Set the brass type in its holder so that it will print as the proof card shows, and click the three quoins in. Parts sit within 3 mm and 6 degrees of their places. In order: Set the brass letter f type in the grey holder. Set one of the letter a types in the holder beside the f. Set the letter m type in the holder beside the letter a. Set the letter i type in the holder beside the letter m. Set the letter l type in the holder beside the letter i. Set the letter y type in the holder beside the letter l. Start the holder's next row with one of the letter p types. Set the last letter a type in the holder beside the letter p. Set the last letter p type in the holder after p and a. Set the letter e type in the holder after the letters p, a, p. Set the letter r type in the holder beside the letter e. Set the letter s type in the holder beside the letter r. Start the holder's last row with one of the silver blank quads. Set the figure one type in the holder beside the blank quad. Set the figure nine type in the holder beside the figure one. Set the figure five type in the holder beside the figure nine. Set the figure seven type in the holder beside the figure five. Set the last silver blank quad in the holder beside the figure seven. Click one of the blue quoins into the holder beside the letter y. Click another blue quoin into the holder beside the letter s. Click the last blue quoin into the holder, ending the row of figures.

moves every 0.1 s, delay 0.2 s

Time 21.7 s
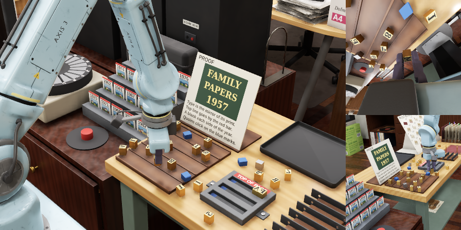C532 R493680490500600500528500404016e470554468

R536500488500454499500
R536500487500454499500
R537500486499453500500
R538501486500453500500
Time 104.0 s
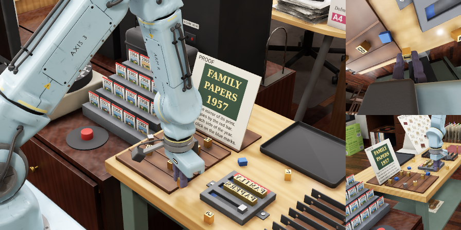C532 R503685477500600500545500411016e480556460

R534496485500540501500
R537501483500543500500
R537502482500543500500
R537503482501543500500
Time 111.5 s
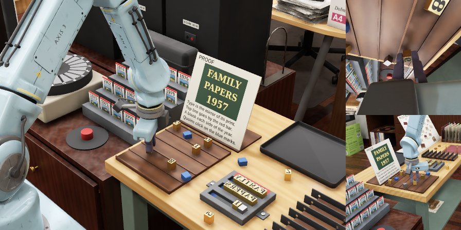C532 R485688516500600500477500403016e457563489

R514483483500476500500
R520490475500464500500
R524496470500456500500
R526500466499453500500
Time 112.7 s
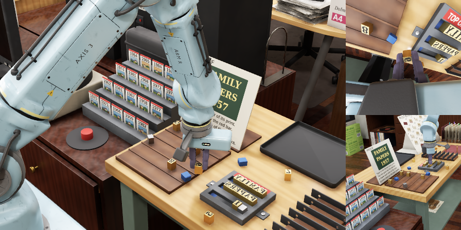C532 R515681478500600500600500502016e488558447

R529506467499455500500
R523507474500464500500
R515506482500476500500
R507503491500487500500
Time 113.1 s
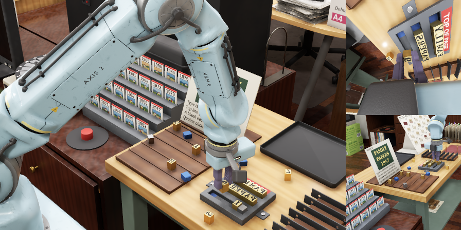C532 R527683465500600500579500562016e498563431

R503501497
hold
hold
R500500500500500500500
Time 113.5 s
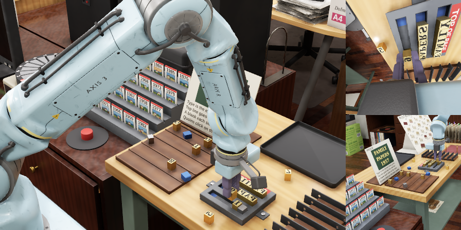C532 R529684463500600500571500570016e499564428

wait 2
R500501500
R500502500
R500505500
R500507500
R500509500
R500510500
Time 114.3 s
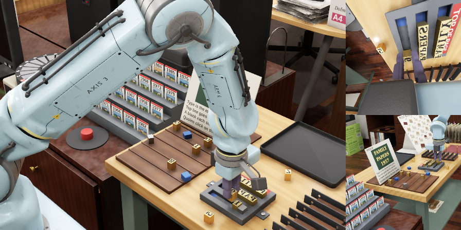C532 R529686463500600500571500570016e500566429

R501510500
R501508499
R501505499
R501502499
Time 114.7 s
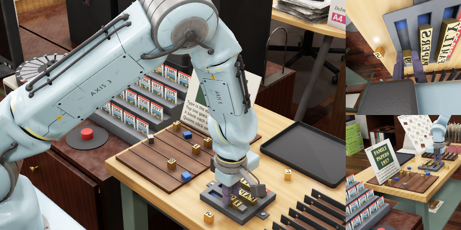C532 R529690463500600500571500570016e502568430

hold
R500501500
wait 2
R500501500500500500510
R500501500500500500506
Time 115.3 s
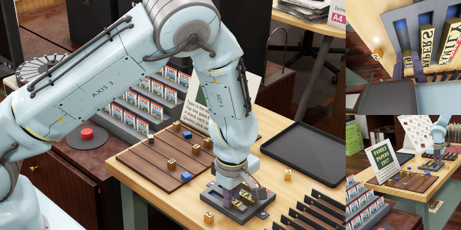C532 R529691462500600500571500570016e502569430

hold
R500500500
R500499500
R499497499
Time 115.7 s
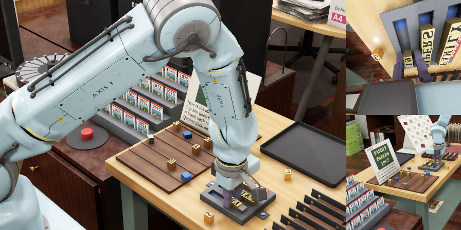C532 R529691462500600500571500570022e502569430

R499493499
R499488499500502500500
R497487498500509500500
R493490497500519500500
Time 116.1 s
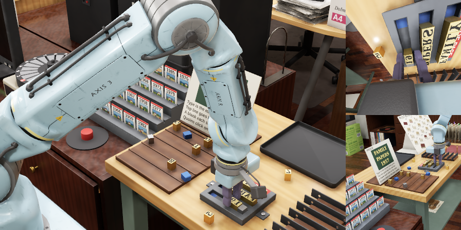C532 R529688462500600500572500569022e501567429

R489494496500531500500
R485497494500541500500
R484499493500547500500
R484501493500549500500
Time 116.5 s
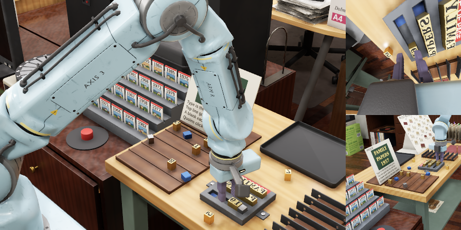C532 R524685460500600500595500532022e496561433

R485502494500549500500
R485503494500548500500
R488503494500541500500
R492503495500530500500
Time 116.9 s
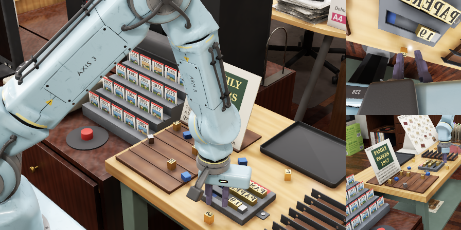C532 R518686457500600500592500460022e492558440

R495503497500518500500
R498502499500508500500
R499501500
hold
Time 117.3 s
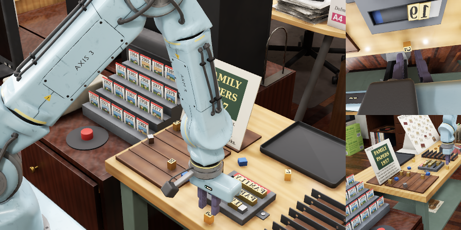C532 R515687455500600500575500434022e491558443

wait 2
R500502500
R500506500
R500511500
R501513500
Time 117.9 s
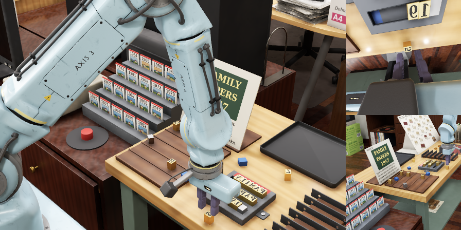C532 R515688455500600500575500434022e491559443

R501511500
R501507499500500500490
hold
hold
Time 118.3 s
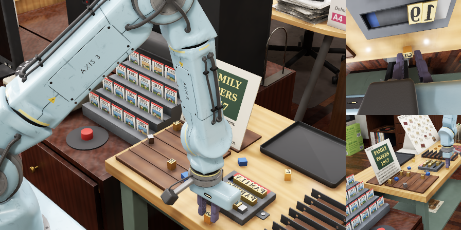C532 R515693455500600500575500434022e494563445

R500500500
hold
R500500500500500500494
hold
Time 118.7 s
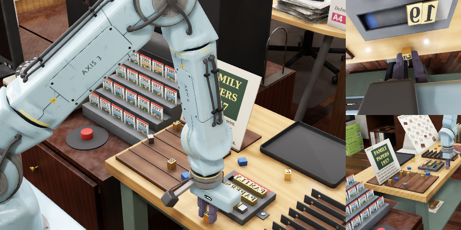C532 R515693455500600500575500434016e494563445

R500498500
R500493500
R500485500500501500500
R501479501500504500500
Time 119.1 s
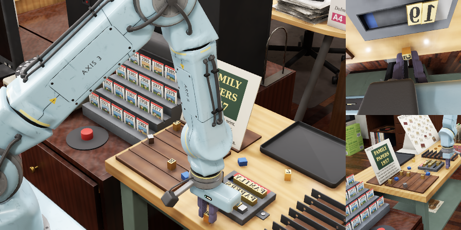C532 R515692455500600500575500434016e494562444

R503478504500512500500
R506483507500522500500
R509491510501532501500
R512496512501539501500
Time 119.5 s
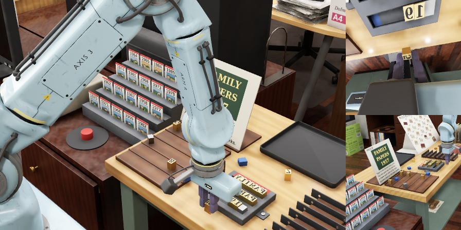C532 R516684456500600500566499425016e488556443

R513499512500541500500
R513500512500542500500
R513500512500543500500
R513501511500542500500
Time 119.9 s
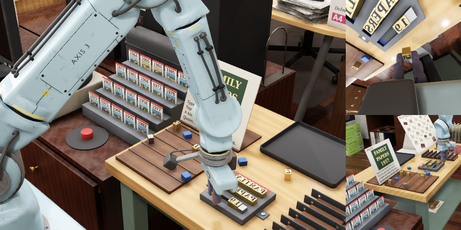C532 R521682461500600500512500401016e487557451

R512503511500541500500
R511504509501538500500
R509503507501531500500
R507502505500522500500
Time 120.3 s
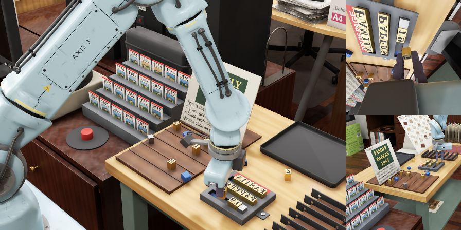C532 R527683466500600500451500413016e486561460

R503502502500511500500
hold
hold
R500500500500500500500
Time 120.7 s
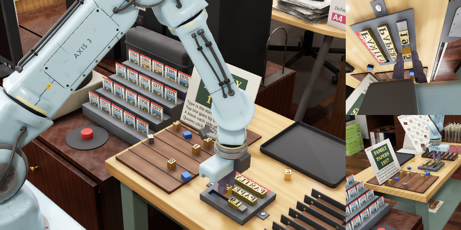C532 R529684468500600500429500429016e486563463

hold
hold
R500501501
R500502501
R500504500
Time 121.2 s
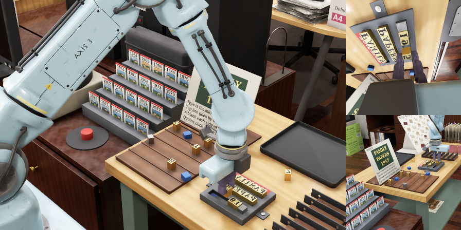C532 R529684468500600500429500430016e486563463

R500507500
R500510500
R500510500
R501509499
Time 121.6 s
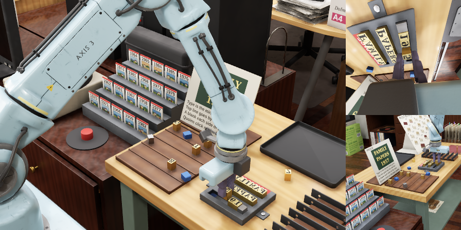C532 R529687468500600500429500429016e487565463

R501508498
R501506499
R501503499
R500501500
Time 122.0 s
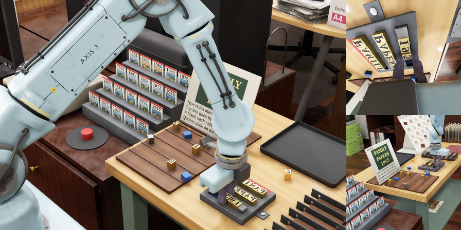C532 R529691467500600500429500429016e490568463

hold
hold
R500501500500501500510
R500501500500501500506
hold
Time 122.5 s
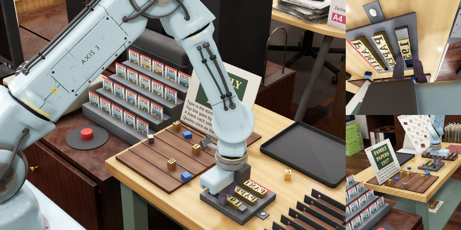C532 R529691467500600500429500430017e490568464

hold
R500498500
R501496501
R501491501
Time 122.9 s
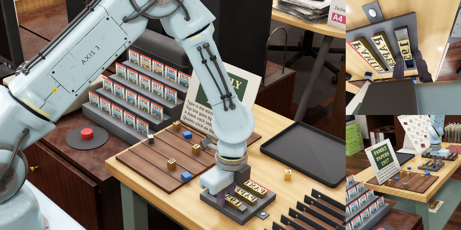C532 R529691467500600500429500430022e490568464

R502485501501501501500
R508483504503505503500e498492491
R519486510506512505500
R530491516510519507497
